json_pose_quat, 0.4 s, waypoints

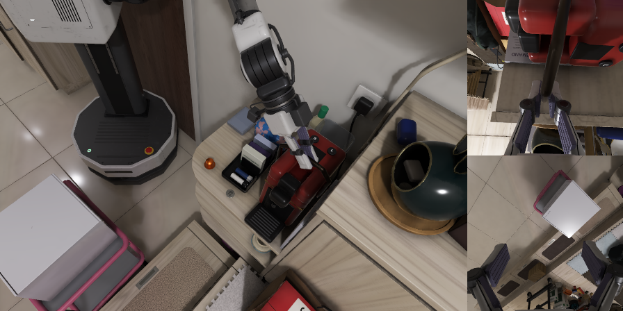R 565 -248 422, 0 0 -100, 0 100 0, 96. L 689 687 293, 51 49 -71, -71 71 -1, 10. Camera 979 487 794, -51 8 -86, 4 100 6
{"right": {"position": [0.565, -0.248, 0.422], "rotation": [0.002, 0.000, -1.000, 0.000], "gripper": 0.096}, "left": {"position": [0.689, 0.687, 0.293], "rotation": [0.355, -0.355, 0.853, 0.141], "gripper": 0.010}}

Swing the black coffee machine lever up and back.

{"right": {"position": [0.564, -0.246, 0.423], "rotation": [0.000, 0.000, -1.000, 0.000]}, "left": {"position": [0.686, 0.689, 0.294], "rotation": [0.354, -0.354, 0.854, 0.145], "gripper": 0.041}}
